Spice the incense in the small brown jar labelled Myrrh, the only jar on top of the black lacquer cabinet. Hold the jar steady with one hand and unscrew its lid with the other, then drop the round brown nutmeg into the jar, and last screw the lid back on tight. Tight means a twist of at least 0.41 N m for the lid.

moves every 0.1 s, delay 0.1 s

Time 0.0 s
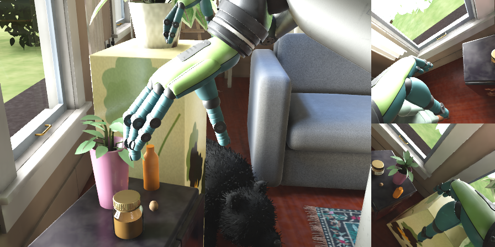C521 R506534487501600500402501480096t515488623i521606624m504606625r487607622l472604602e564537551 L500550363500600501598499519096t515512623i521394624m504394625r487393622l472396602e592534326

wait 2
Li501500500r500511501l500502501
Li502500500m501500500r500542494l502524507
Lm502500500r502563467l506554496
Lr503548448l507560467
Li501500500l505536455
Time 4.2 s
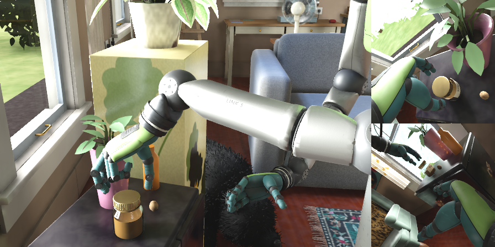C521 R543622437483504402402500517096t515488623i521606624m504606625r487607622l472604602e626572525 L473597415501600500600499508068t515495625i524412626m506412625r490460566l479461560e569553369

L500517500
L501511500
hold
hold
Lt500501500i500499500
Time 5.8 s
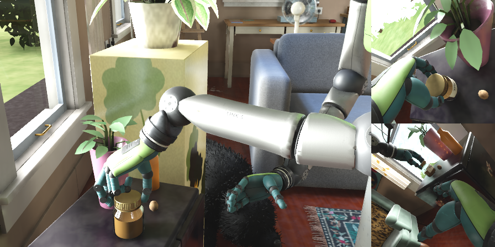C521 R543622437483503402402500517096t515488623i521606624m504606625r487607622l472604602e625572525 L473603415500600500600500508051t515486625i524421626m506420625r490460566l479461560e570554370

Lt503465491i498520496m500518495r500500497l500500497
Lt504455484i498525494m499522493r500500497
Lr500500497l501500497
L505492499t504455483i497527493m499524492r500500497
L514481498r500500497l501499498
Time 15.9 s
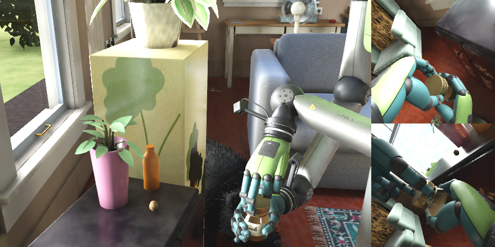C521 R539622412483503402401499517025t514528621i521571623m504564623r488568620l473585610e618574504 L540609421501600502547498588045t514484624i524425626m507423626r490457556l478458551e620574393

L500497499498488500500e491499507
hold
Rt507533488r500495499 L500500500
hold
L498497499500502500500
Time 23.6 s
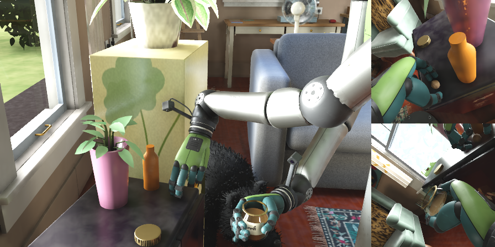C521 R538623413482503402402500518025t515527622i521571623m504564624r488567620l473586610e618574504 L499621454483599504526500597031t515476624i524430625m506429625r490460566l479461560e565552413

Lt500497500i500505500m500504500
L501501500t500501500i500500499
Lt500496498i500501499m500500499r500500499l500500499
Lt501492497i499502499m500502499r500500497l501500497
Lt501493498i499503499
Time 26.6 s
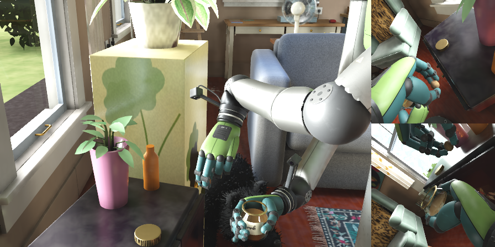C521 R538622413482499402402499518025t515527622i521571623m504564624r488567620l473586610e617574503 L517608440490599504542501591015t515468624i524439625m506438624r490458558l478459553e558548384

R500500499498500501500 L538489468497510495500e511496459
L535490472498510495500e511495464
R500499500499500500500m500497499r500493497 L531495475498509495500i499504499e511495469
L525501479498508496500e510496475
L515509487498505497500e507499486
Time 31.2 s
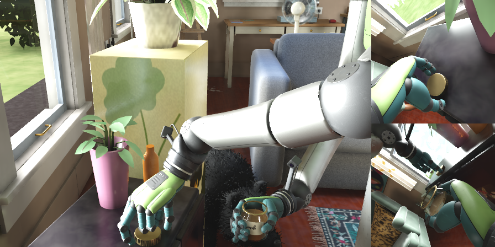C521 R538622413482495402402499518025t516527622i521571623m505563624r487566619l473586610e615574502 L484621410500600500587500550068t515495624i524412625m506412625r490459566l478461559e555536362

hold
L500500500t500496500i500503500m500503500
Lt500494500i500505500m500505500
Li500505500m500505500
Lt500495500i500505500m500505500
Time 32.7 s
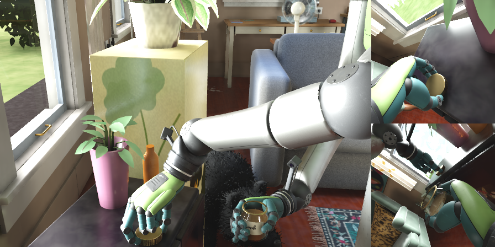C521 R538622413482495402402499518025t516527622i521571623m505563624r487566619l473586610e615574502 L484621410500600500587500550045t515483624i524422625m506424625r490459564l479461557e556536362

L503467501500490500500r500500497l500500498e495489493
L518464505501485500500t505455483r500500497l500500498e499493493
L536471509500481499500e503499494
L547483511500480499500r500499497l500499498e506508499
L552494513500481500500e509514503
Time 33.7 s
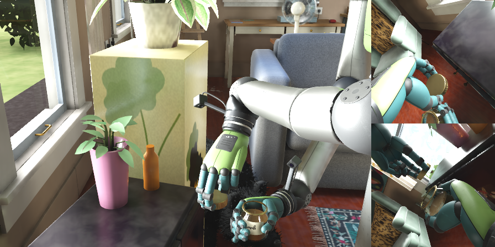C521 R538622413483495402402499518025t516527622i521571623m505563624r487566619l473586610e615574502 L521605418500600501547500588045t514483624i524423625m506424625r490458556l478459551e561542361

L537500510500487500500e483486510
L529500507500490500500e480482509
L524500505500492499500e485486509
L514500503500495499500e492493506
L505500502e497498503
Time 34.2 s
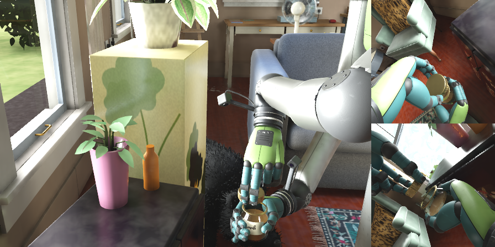C521 R538622413482495402402499518025t516527622i521571623m505563624r487566619l473586610e615574502 L539605423499600500528500596045t514483624i524423625m506424625r490458556l478459551e555538365

L501500501t505457485i497524494m499521493r500499499l500499499
L500500500500500499500t504465490i498520496m499517495
L500501500t504467491i498519496
L501505500m500516495r500499500
L501509500
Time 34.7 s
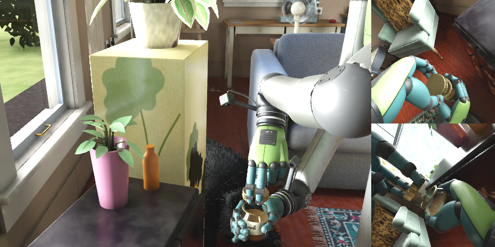C521 R538622413482495402402499518025t516527622i521571623m505563624r487566619l473586610e615574502 L540605423500600500526500597045t515484624i524423625m506424625r490457555l478458550e555537366

L501511499
L501510499t504462488i497521495m500518494
L500509500t505457485i497524494m500520493
L500506500500501500500t505453483i497525494m500522493
R499497499500500501500 L501502500500504500500t505453482i498525494
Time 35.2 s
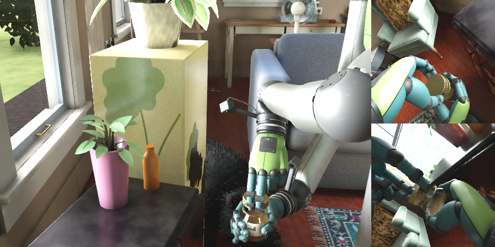C521 R538623413482496402402499518025t515527622i521571623m505563624r487566619l472586610e615574502 L540609423500600500526500597045t515484624i523423625m506425624r490457556l478458550e556539367

L501501500500508499500
R500497499 L500502500501515499500
R500498499 L500502501501522500500
L500502501500531500500
L500500501500539499500t505459486i497524494m499521493
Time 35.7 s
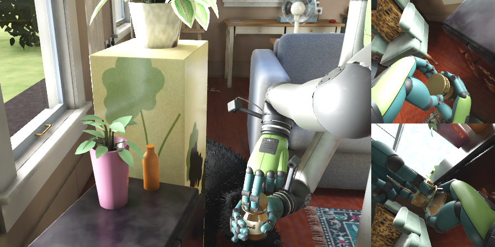C521 R538622413482495402402498518025t515527622i521571623m505563624r487566619l472586610e615574502 L540609422500600500546500589044t515483624i524422625m507424625r490457556l478458550e555537365

Rm499496498r501494498 L500501501500543499500t505460486
L500501501501546500500t504462488i497523495m499520494
L500501501501547500500t504467491i498520496m500517495
L501502501500547500500
L501501501500547499500
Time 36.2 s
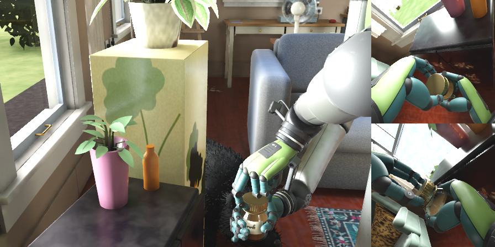C521 R538622413482494402402498518025t516527622i521571623m504563623r488566619l473586610e615574502 L540610423500600500596500527045t515483624i524422625m506424625r490457556l478458550e553524353

L501501501500548499500t504462488i498522495m500519494
L501502501500548499500t504464490i498521496m500517495
L501502502500547499500t505461488i497522495m499519494
L502501501501547499500t506456484i497525493m499522492
L502501501501547499500t506454482i497526493m500522492
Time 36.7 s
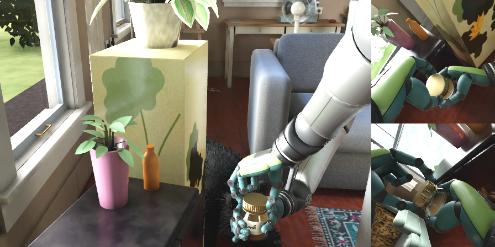C521 R538622413482494402402498518025t515527622i521571623m504563623r488566619l473586610e615574502 L540610423499600499576500435045t514484624i523423625m505424625r490457556l478458550e553505341

L502502501500547499500
L501502501500548499500
L501501501500547498500
L502501501499547498500
L502502501499547499500
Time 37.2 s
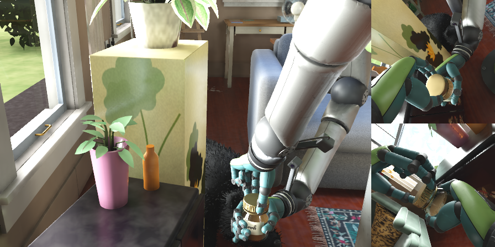C521 R539622413482494402402498518025t515527622i521571623m504563623r488567619l473586610e615574501 L540610423499600501505501400045t514484624i523423625m506425625r490457556l478458550e546494348

L501502501499547499500
L501502501499547499500
L501502501499547499500
L501502501499546500500
L501502501499547500500
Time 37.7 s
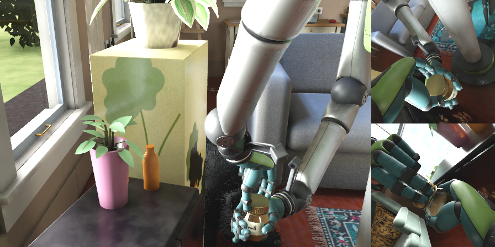C521 R539622412482494402402498518025t514527622i521571623m504563623r488567619l473586610e615574501 L541610422500600501419501441045t514484624i524423625m506425625r490457556l478458550e536492371

L501502502498545500500
L500502502498535500500
L500502502499525500500
L500503501500520500500
L501503501500519500500
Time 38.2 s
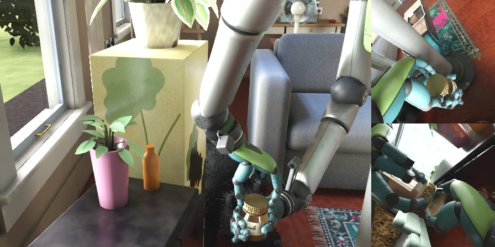C521 R538622412482495402402498518025t515527622i521571623m504563623r488567619l473586610e615574501 L541611422500600500400500500045t515484624i524423625m506425625r490457556l478458550e534492385

L501502501499519500500
L500502501499519500500
Rm501498499 L500503501500520500500
L500503501500519501500t499453482m500520493
L500502501500514501500
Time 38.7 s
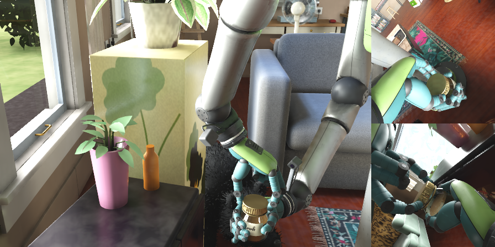C521 R538622412482495402402498518025t515527622i521571623m504563623r488566619l473586610e615574501 L541611422501600500406501535045t522484624i523423625m505426625r490457556l478458550e533493392

L500502501500510501500t495454482
L500503501500508500500
L500503501500507500500t493454482
L500502500500507501500
L500502500500508501500t491454482
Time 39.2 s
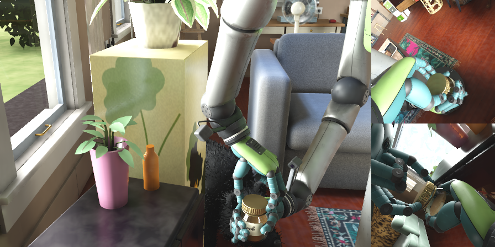C521 R538622412481495402402498519025t515527622i521571623m504563623r488566619l473586610e616574501 L541611423501600500414501551044t523484624i522423625m504427624r490457556l478458550e533493395

R500500500500500500500 L500500500500500500500
hold
Lt491454482
hold
hold
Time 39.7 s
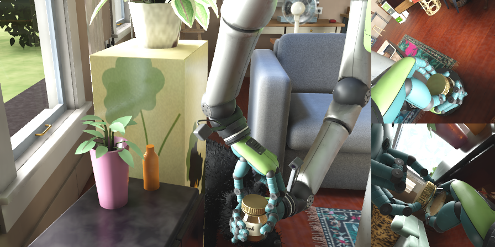C521 R538622412479495402402498521025t515527622i521571623m504563623r488566619l473586610e616574500 L540610422501600500415501552044t520484624i522423625m504426625r490457556l478458550e533493395

Rt505528490i500482496r500495499 Lt491454482i499526493
Rt502513497i500492499m500499500r500498500l500501500
Rt500499500i499500500m500501500r500501500
Ri500501500 Lt491454482i499525494m502520493
Rt500499500i500501500m500502500r500502500l500502500
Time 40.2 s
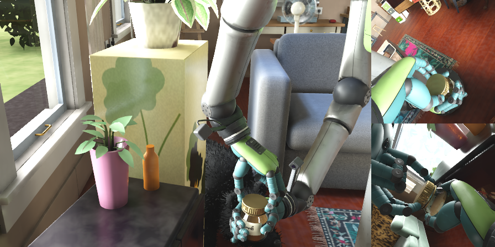C521 R538622412479495402402498521027t515526622i521573623m504563623r488566619l472587610e616574500 L540611422501600500415500552045t516484624i524423625m504425625r490457556l478458550e533493395

Rt500501500i500501500m500503500r500502500l500502499 Lt502456484m501524492
Rt500499500i500503500m500504500r500504500l500504499 Lt512459486i496522494m499526491
Rt500489501i500512501m500516501r500512502l499511496 Lt517459487i495521494
Rt500480501i500521501m500520502r500514502l499515493 Lt518458487
Rt500476501i500521501m500522502r501522501 Lt519458486
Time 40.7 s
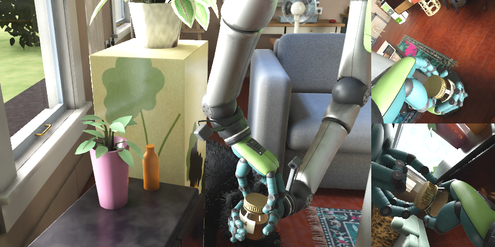C521 R538622412481495402402498519048t515517623i521583624m504576624r488577621l472594607e616574501 L541611422501600500415501553042t500481622i526426625m509422626r490457556l478458550e533493395

Rt500485501i500512501m500515501r500518500l500507496 Lt519457486m496525491
Rt500494500i500502500r500510500l499506497 Lt517463490i496518496m497520493
R500500501i500497500r499502500 Lt514467491i496516496m498518494
R503501513i500497500 Lm499517495
R506501531m500501500l500501500 Lt506466491i497518496m499516495
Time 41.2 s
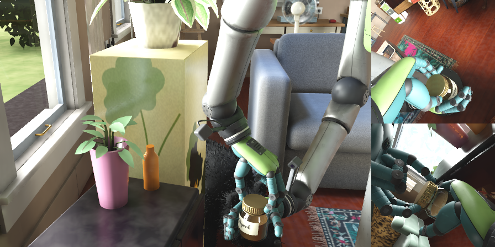C521 R538622413481495402402498519082t515498624i521596625m504595625r487597621l472604603e616574502 L541611422501600500415500553045t514484624i525423626m507424625r490457556l478458550e533493395

R508502542l500499501 Lt503465490i497520496
R509502543l500498501 L500499500500499500500t503462488i497521495m500517494
R508501538l501497502 L496497498500489500500t502466491i497519496m500515495e500504483
R507501532l500497501 L490495495500474501500e503511460
R504501520l500498501 L486493492500463501500e508520440
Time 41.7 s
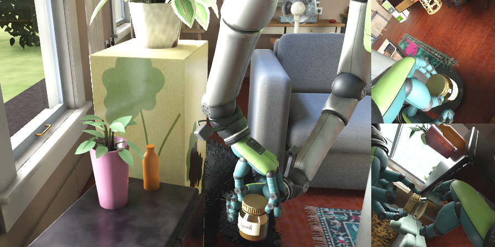C521 R542623432481496402402499519082t515498624i521596625m504595625r487596621l472601604e622574517 L540610422500600500412500548045t515484624i523423625m506424625r490457556l478458550e533493393

R502501507l500498501 L484491491501457500500t504462488i498521495m500517494e515525433
R500500501l500497501 L483490490501455500500t504458486i498523494m500519493e518518441
Rl500498501 L481490489501453500500t505454483i498526493m500521492
Rl500499501 L481490491501453500500
L481490492501454500500
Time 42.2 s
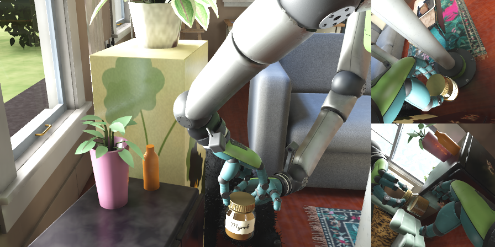C521 R543623438481495402402498519082t515498624i521596625m504595625r487596621l472597606e623573521 L531606418500600500404500470045t515484624i524423625m506425625r490457556l478458550e541502362

L481490493501454501500t505453482
L480491493501454501500
L480492494501455500500
L479493495501454500500
L477493496500454501500
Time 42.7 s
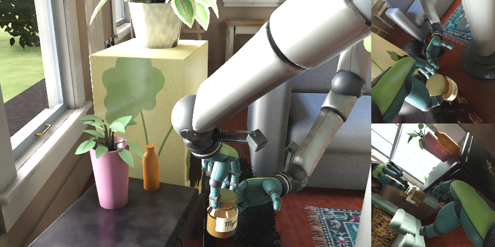C521 R543623437481495402402498519082t515498624i521596625m504595625r487596621l472595607e623573521 L519601413501600500470500405045t514484624i525423625m507425625r490457556l478458550e551498342

L477494497500455501500
L482495499501464501500
L489497499501478501500
L493499500500487501500
L494499501500490500500
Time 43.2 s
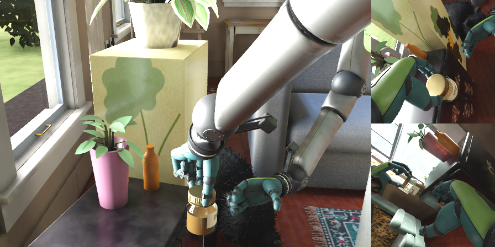C521 R543623437481495402402498519082t515498624i521596625m504595625r487596621l472595607e623573521 L510599412500600501533501405045t514484624i525423625m507425625r490457556l478458550e550489342

L495499500500489500500t507454482
L494498500500489501500
L494498501500489500500
L494498501500489500500
L493499500500488501500e495494508
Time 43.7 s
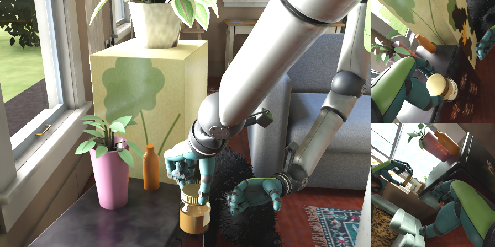C521 R543623437481495402402498519082t515498624i521596625m504595625r487596621l472595607e623573521 L507598412500600501552501414045t515484624i525423625m507425625r490457556l478458550e547483347

L492499500499486500500e498498504
L491499499499483500500e497499504
L491499500500481500500e496499506
L490499500500482500500e497501505
L488499501500480500500e498505503
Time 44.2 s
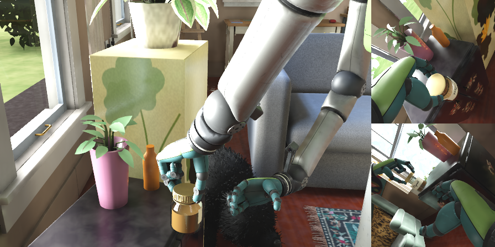C521 R543623437481495402402498519082t515498624i521596625m504595625r487596621l472595607e623573521 L502598412499600500574501433045t515484624i525423625m507425625r490457556l478458550e545483350

L482499502501470500500e499516500
L476499503501460500500e502530498
L473499502500455500500e501539501
L471499501500456500500e495534514
L469499502500466501500e490520524
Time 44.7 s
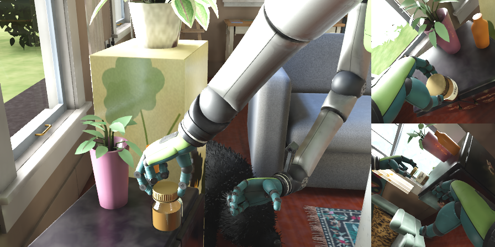C521 R543623437481495402402498519082t515498624i521596625m504595625r487596621l472595607e623573521 L491598413500600500599500485045t515484624i525423625m507425625r490457556l478458550e545494350

L466499504500476501500e488511528
L469501503500488501500e490507523
L475503502e494505517
L484506501
L491508501
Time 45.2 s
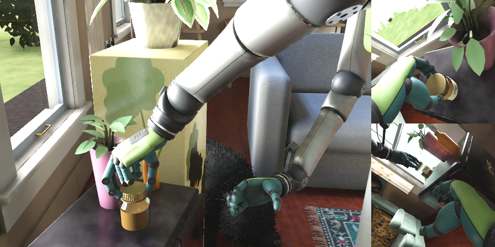C521 R543623437481495402402498519082t515498624i521596625m504595625r487596621l472595607e623573521 L476599414500600500597500523045t515484624i525423625m507425625r490457556l478458550e540501362

L496510501500500500500
L499510501
L500506500
hold
hold
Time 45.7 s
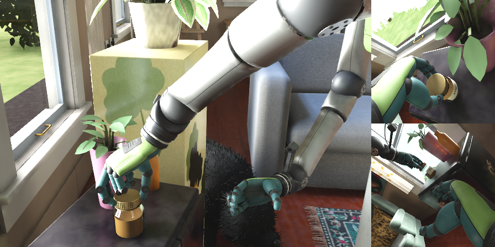C521 R543623437481495402402498519082t515498624i521596625m504595625r487596621l472595607e623573521 L473604415500600500597500523045t515484624i525423625m507425625r490457556l478458550e540505365

Lt504466491i497519496m499515496
Lt501490499i499505499m500505499
Lt500501500i500499500m500499500
Lt500501500i500499500
Lt500501500i500498500m500498500
